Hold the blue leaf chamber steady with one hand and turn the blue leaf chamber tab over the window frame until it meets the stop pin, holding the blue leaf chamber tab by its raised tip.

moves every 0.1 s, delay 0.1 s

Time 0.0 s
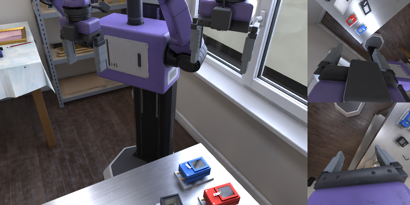C535 R456583411500600500589500454094e413543482 L537563372500600500411500546094e512535448

hold
R500502500 L500502500
R500508500e500508500 L500508500e500508500
R500517500e500517500 L500517500e500517500
R500526500e499525500 L500526500e499525500
R500531500e498528500 L500531500e498527501
R500531500e498528500 L500531500e497527501
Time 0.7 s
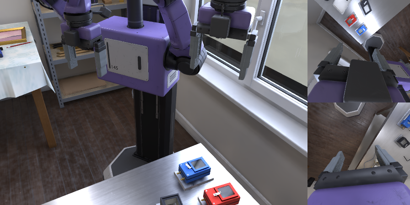C535 R456588412500600500589500454094e413547482 L537568372500600500411500546094e512539448

R500528500e499527500 L499528500e499527501
R500526501e500526500 L500526501e500526500
R500525500e500526500 L500525501e500526500
R500525501e500526500 L501525500e500526500
R500524500e500526500 L500525500e501526500
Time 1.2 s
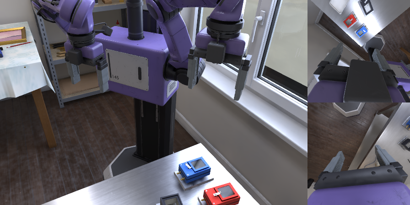C535 R456602411500600500589500454094e412561482 L537582372500600500411500546094e511553448

R500521500e502525501 L500521500e503525499
R500513500e503518501 L500513500e503519500
L500505500
hold
hold
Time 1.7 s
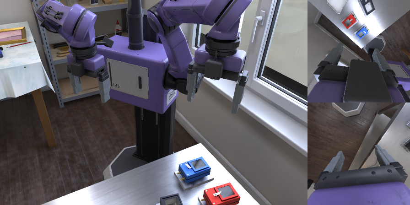C535 R456608411500600500589500454094e413568482 L537588372500600500411500546094e512560448

hold
hold
R504504498498504499500 L499503501500501500495
R510506496495509498500 L498506502500502500486
R516510494492515496500 L496510502500503500500
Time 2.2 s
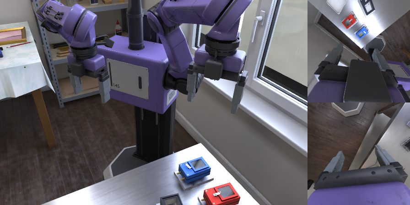C535 R457609411501600499588499452094e413568482 L537589372500600500412500547080e512560448

R520512493491518494500 L495513502500504500491
R522513492490520493500 L495515502500504500500
R522513492490519493500 L495514502500504500500e495500507
R516509495493514495500 L497510502e503497507
Le511494508
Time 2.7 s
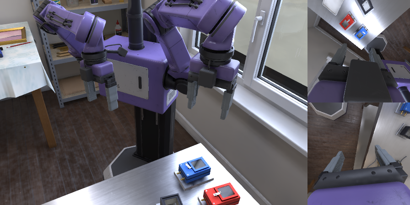C535 R465614408506599485571485432094e411569482 L535594373500600500414500552071e509561450

R504501499498503498500 L499502501500501500491e514493508
R508504497496507496500 L498505501500502500500e509495507
R515509495494513494500 L496509502500503500491
R521512494492518491500 L495513502500504500500
R523513493491519490500 L495514502500504500491
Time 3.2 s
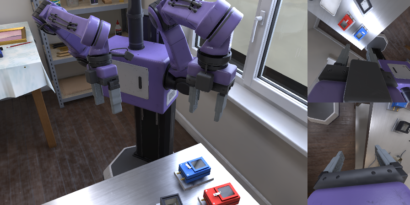C535 R470616407510597478561477424094e409569482 L534597374500600500416500554053e512558453

R524512494491519489500 L495515502500505500500
R524513494491519488500e501498502 L495514503500505500491e497500506
R524512495492519487500 L494514503500505500500e500499507
R524512495492519487500 L495514503500504500491e502498507
R524512496492519486500 L495515503500504500500
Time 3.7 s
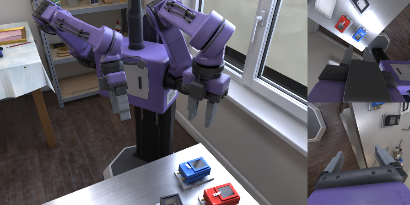C535 R481622404517590461528457414094e410569482 L532604375500600500420500560026e511559456

R524512496492518486500 L495515503500504500491
R524512497493518485500 L495515502500504500500
R523510498494516485500 L495513502500504500500e500499504
R517507499495511489500e499506492 L497509502500503500500e502498503
Re487518483
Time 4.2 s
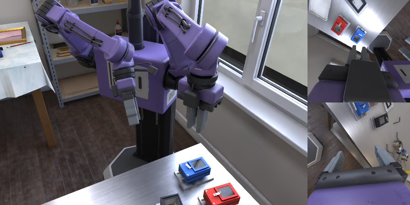C535 R491627402523582447497446416094e413568482 L530610376500600500424500565017e510558457

R502501500499502498500e479529475
Re479534473
Re481537472
Re484539473 L500500500
R504502500499502498500e489536476 L500502500500501500497
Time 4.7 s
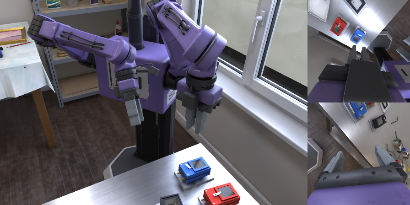C535 R491627402524581446495445416094e406579474 L530610376500600500424500565017e510558458

R511505500497507493500e496527482 L498507501500502500500e502499502
R518508500496512488500 L496511502500503500500e504498503
R523510500495515484500 L496514503500504500500e505498504
R525510501494515483500 L496515503500504500500e504498504
R525511502494515482500 L496515502500505500500
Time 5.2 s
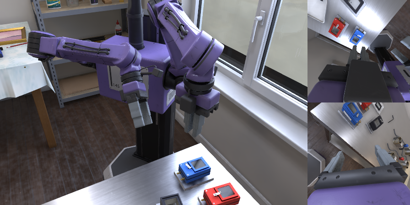C535 R497630402527575439476444421094e404590466 L529614376500600500427500568014e511558458

R524510502494514481500 L496515502500505500500
R525510503495514480500 L496515501500505500500
R525510502495513480500 L496515502500504500500
R525510502495513480500 L496515502500504500500
R524510500495512480500 L497515502500504500500e503499501
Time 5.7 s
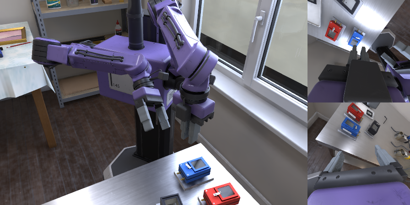C535 R508634403531561427445449434094e408594462 L527620377500600500431500573014e511558459

R524510499495511479500 L497515501500504500500e505498501
R523511497496510479500 L497515501500504500500e506498500
R522511496496510478500 L498515501500504500500e502499500
R521511493496510478500 L497515501500505500500
R521512491496509477500 L498516501500505500500
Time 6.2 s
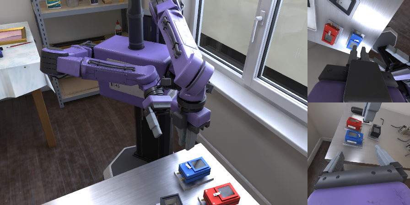C535 R519639401536544418420469449094e417603456 L525628378500600500437500577014e512557459

R519512488496508477500 L498516501500505500500
R517512485496507477500 L499516501500504500500
R514510484496506479500 L499514501500504500500
R510508486497505482500 L499512501500503500500
R506505489498503487500 L500508500500502500500
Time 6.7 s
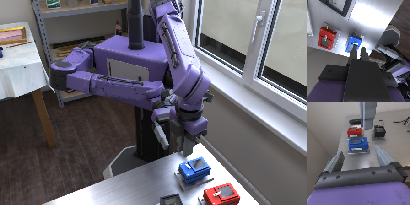C535 R525643396538529412409492459094e422614453 L525634378500600500441500581014e512557458

R503503494 L500505500
L500501500500501500500
R500500500499500499500
hold
hold
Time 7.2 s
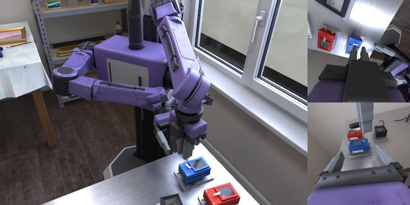C535 R527644394539524411408500460094e423619452 L525635378500600500443500582014e512557458

L500500500
R502504496 L501502500
R507512486 L502506501499499500500
R511520476500501501500 L504510502
R512521473 L505514503
R510517476 L505515503500499500500
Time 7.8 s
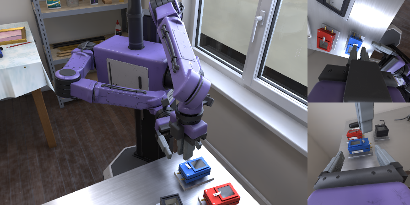C535 R529649389538524411408500461094e427623452 L526637378500600499442500582014e512557457

R507510483e511515500 L503515502
R505505490e507515500 L501513502
R502502495e502514500 L500512500e496502496
R501500498500500500481e500511500 L500510500e496500495
L500508500e496498495
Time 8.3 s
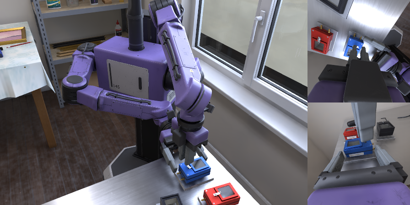C535 R531653383537524410408499461094e430628452 L527643379500600500442500581014e512559456

L500507501
hold
hold
R500500500500500500494
L500500499500500500486
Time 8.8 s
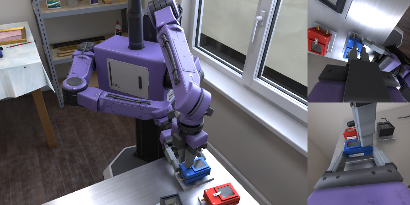C535 R531652382537524410408499461080e430629452 L527646379500600500442500581014e511558455

hold
hold
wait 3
L501500501500508500500
L501500501500516500500
L502500501500523500500
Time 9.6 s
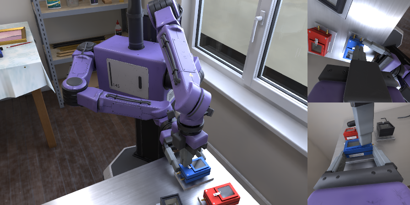C535 R531652382537524410408500461080e430629452 L527646379500600500445500584001e512558455

L502500501500525500500
L502500501500525500500
L502500501500525500500e512497501
L503500501500525500500
L503500501500525500500e507498501
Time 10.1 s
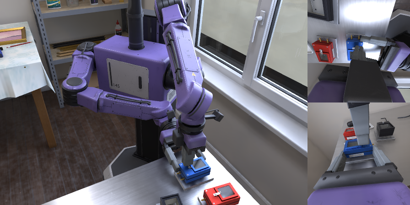C535 R531652382537524410408500461080e430630452 L528646379500600500479500598001e518556455

L503500500500525500500e504498500
L502500500500525500500e501499500
L502500500500525500500e501500500
L502500500500525500500e501500500
L502500500500525500500e501500499
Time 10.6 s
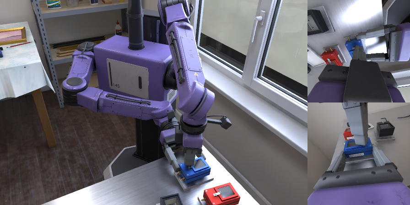C535 R531652382537524410408500461080e430630452 L529646380500600500516500599001e519556455

L502500500500525500500e502499499
L502500499500525500500e502500499
L502500499500525500500e503500499
L502500499500525500500e503500498
L502500499500525500500e503499498
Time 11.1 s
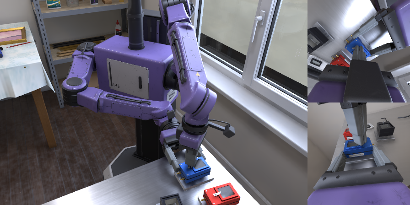C535 R531652382537524410408500461080e430630452 L530646379500600500548500588001e520556455

L502500499500525500500e503499498
L501500499500525500500e503500498
L501500498500525500500e504500498
L501500498500525500500e504500498
L501500498500525500500e504499498
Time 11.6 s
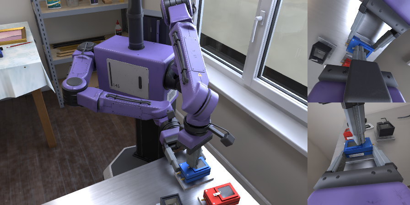C535 R531652382537524410408500461080e430630452 L531646378500600500579500562001e521555454

L501500498500524500500
L500500498500520500500e504499498
L500500498500516500500
hold
hold
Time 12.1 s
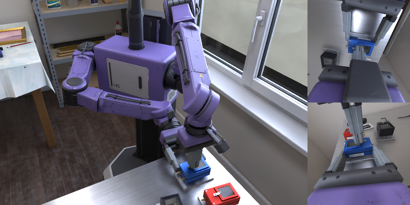C535 R531652382537524410408500461080e430629452 L532646378500600500594500535001e523555453

L500500499500501501500
hold
hold
R500500500500500500514 L500500499500500500515
hold
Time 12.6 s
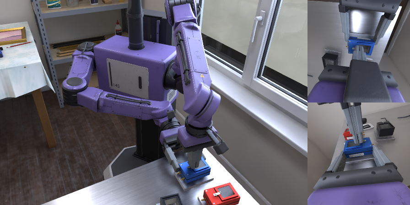C535 R531652382537524410408500461080e430629452 L532646378500600500594500533001e524555453

hold
hold
R500500501 L500498501
R498499506 L500493501e492501504
R495497512 L500485500500500500512e487502507
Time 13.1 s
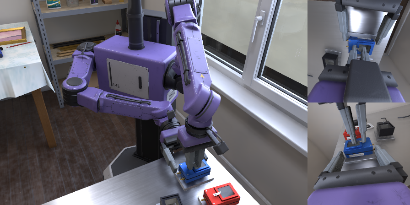C535 R531652383537524410408500461094e430629452 L532645377500600500594500533016e524555453

R490492523 L500471500e480503510
R485486533 L499459500500500500526e480503513
R482479541 L499450501e480503513
R481474544 L500446501500500500531e483503511
R484471539 L500449500e488503508
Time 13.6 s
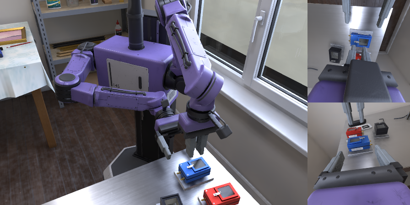C535 R526646397538524411408500461094e422623452 L532628377500600500594500533047e515556458

R487473531 L500457500e493502505
R492481519 L500473500e497501502
L501487500
hold
hold
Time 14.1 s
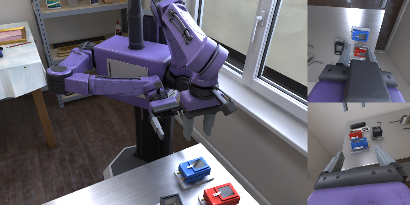C535 R522639405537524410408500461094e418618453 L532617377500600500594500533047e514557459

hold
R500499500
hold
hold
hold
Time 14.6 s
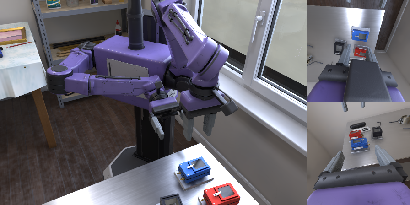C535 R522639405537524410408500461094e418618453 L532617377500600500594500533047e514557459

hold
hold
hold
hold
hold
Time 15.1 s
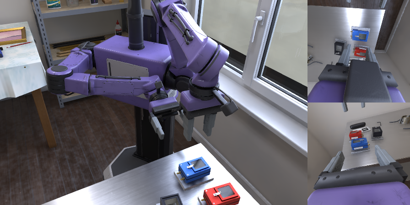C535 R522639405537524410408500461094e418618453 L532617377500600500594500533047e514557459

done
